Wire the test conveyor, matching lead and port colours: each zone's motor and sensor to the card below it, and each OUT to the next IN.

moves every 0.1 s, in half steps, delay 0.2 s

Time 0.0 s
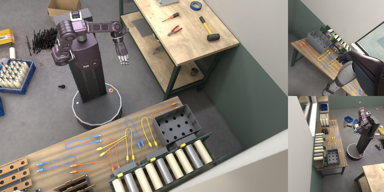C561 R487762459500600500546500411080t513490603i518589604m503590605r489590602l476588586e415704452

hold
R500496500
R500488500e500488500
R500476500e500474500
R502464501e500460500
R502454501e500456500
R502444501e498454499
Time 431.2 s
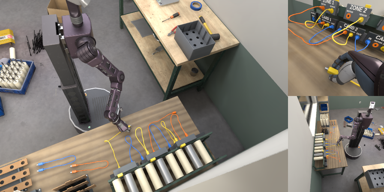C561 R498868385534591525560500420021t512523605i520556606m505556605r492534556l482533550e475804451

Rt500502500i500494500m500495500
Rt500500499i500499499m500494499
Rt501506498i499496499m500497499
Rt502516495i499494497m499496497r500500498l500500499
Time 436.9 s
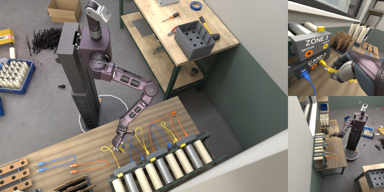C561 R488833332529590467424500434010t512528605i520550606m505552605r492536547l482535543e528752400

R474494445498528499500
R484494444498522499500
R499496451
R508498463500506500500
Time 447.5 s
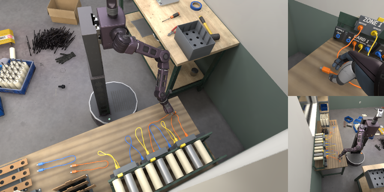C561 R582860418532594516544500410021t512522604i520556605m506556605r492534555l482532550e550775479

R515530501496502507500
R504524501
R499514502499500502500
hold
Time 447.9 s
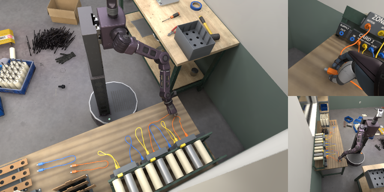C561 R586866418526596512542500409021t512522604i520556605m506556605r492534555l482532550e549777477

hold
R497498501
hold
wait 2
Rt500505500i500496500m500495500
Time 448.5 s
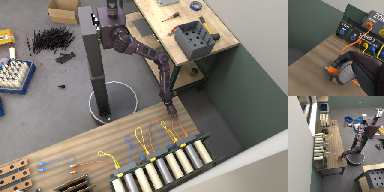C561 R586867418525596512542500409021t512522604i520556605m506556605r492534555l482532550e548778476

hold
Rm500495500
Rt500505500i500496500m500495500
Rt500499500m499500500
Ri500496501
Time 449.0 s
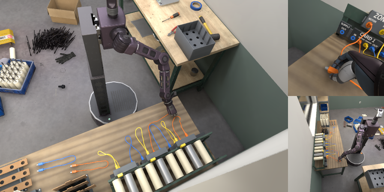C561 R586867418525596512542500409014t513526605i520553605m506552605r492534555l482532550e548778476

Rt501509497i499497499m500495498
Rt502518494i498494497m500491496r500500498l501500498
Rt502524491i498491496m500488495
Rr500500498
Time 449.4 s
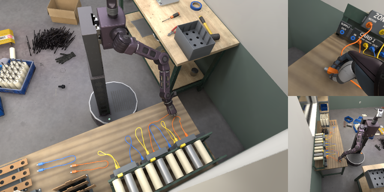C561 R586867418525596512542500409011t513527604i520551605m505550605r492534555l482532550e548778476

R497490501r500500498l501500498
R497476501t502521492r500500498e514478502
R499458502501504498500r500500498l500500498e520462509
R499442502501510498500e525448514
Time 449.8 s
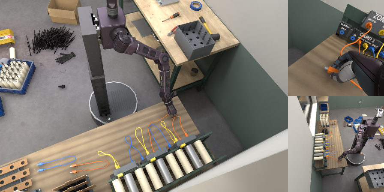C561 R586866418525596512542500409010t513528604i520551605m506550605r492534553l483532548e548777477

R499430502501518496500r500500498l500500498e525436519
R497422501501528496500e527426521
R496418501502534494500e525420521
R494418500502538494500r500500498l500501499e522416518
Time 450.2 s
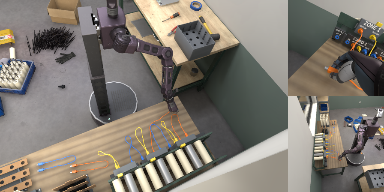C561 R586854418528595510534500406010t513528604i520551605m506550605r492534550l483532545e553768479

R489426490500538494500e516424509
R483438480500538494500e511440497
R474456464500538494500
R466472449500538494500r499501499l500501499
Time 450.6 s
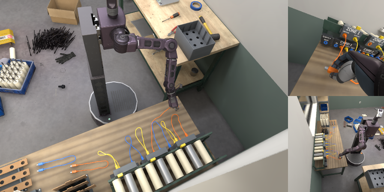C561 R584837415535594501505500400010t513528604i520551605m506551605r492534548l482533544e558749483

R459484438500538494500
R455490433500538494500
R451494430497538495500
R451496430497538495500r500501499l500501499
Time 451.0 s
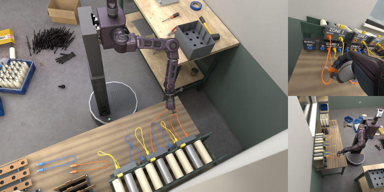C561 R578833405538592493481501402010t513528604i520551605m506551605r491535548l482534543e559746478

R451496430497538495500
R453496430496538494500
R452496428496538494500
R453496430496538494500
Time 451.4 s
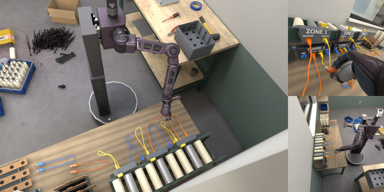C561 R568833390538591482456500410010t513528604i520551605m506551605r491536547l482535543e560746468

R453496430496538494500
R453496430496538494500
R454496428495538496500
R454494428495538496500
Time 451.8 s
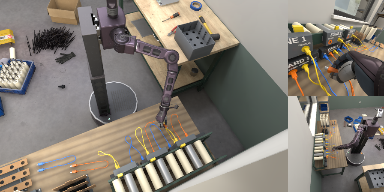C561 R559832375535589469433500426010t513528604i520551605m506551605r491536547l482535542e559748456

R453494430495536496500
R457496433495536496500
R465496434495532496500
R479496434494524498500
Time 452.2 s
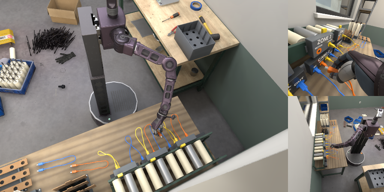C561 R549832360527587458416500446010t513528604i520551605m506550605r491536547l482535542e555750444

R493496443496516499500
R504498455
R507498471
hold
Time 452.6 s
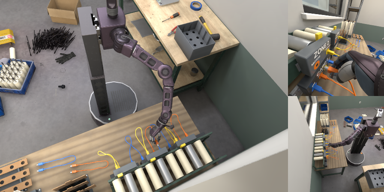C561 R546831347521585452408500460010t513528604i520551605m506550605r491536547l482535542e550755433

hold
hold
hold
R499498502
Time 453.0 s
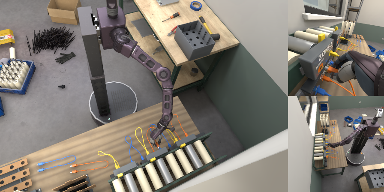C561 R546831344521585452408500460010t513528604i520551605m506550605r491536547l482535542e547756430

hold
R501500496500494500500
R504504489500486500500
R504506487502488501500
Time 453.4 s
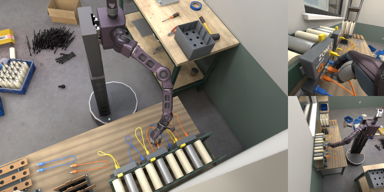C561 R547831344521585452409500460010t513528604i520551605m506550605r491536547l482535542e547756430

R506502489500494500500
R502498492500498500500
R502498494
R501498498
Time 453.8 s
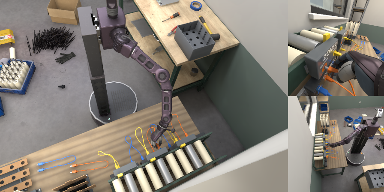C561 R548832341524585454412500453010t513528604i520551605m506550605r491536547l482535542e545758427

hold
hold
R503498499
R504498495
hold
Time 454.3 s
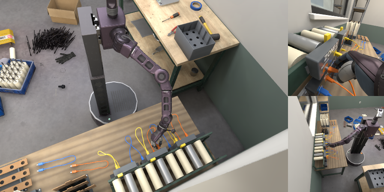C561 R548832340524585454412500453010t513528604i520551605m506551605r491536547l482535542e545758427

hold
hold
hold
R505500497t505526488i498488495m498486493r500501500
R508502494t505527488m498485493
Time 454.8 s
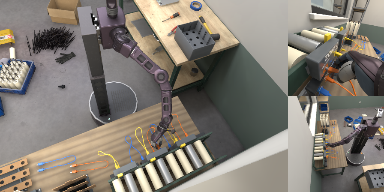C561 R548832340524586454411500454009t512529604i520551605m506551605r491536547l482535542e544758426

R511500491i498487495e491520495
R512500489t505527487
R512500489
R513500485
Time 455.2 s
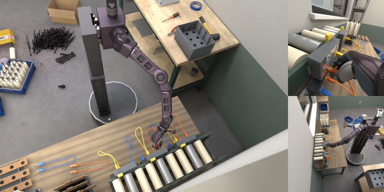C561 R549833339524585454411500454009t512528604i519551605m503550605r491536547l482535542e543760426

R513500485
R513502485e487516489
Re490514497
hold
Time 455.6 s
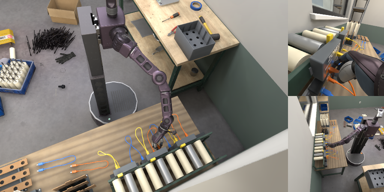C561 R550832338524586454411500454009t511529604i519551605m502550605r491536547l482535542e541762424

hold
hold
R508504502t503514495i499493498m502492497
R504502508t501500500i500499500m500499500
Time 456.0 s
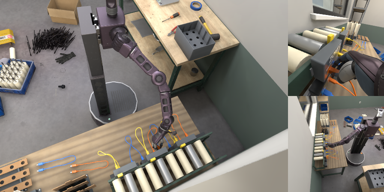C561 R550832337524586454411500454009t510529604i519551605m502550605r491536547l482535542e541763424

Rt499498500i500502500m499502500
R504500506t499496500i500504500m499504500
R501486511t499496500m499503500e512494514
R496470518500502500500
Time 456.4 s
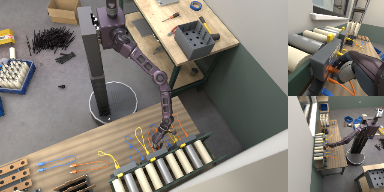C561 R550833338524586454411500453012t511528604i519553606m502552606r491536547l482535542e543762426

R486466536500508500500i500501499m500501499
R476472553500516500500i500499500m500500499
R463484574500524500500t501499500i500499500m501500499r500499501l500499501
R457494587500532500500t502498500m502500500r500500503l501498502
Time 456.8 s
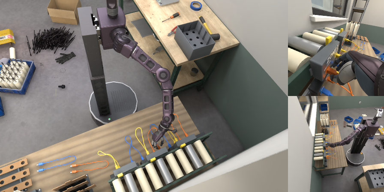C561 R549828343523585454410500456019t510524604i519557605m501556606r491536547l482535542e549756433

R454500596500536500500i501500500m503500500r500499504l500499503
R454500596499536502500r500497504l501498504
R460500586499532502500t501500501m502500500r500498505l500499505
R466500571500528500500
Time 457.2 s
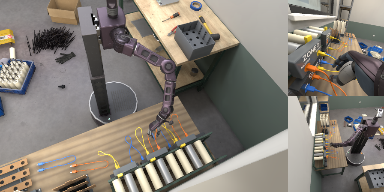C561 R541827358514585450404501474021t511523604i519556605m503556605r492536549l482534544e554753443

R471500556500522500500r500501503
R478500541502516501500r500500502
R488500523l501500501
R495498509500504500500
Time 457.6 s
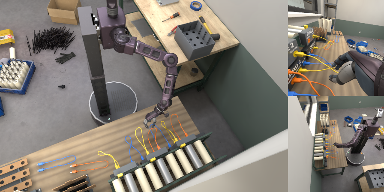C561 R534827372504585448400501493021t512523605i520556605m505556605r492534554l482533549e557751453

hold
hold
R497500501
hold
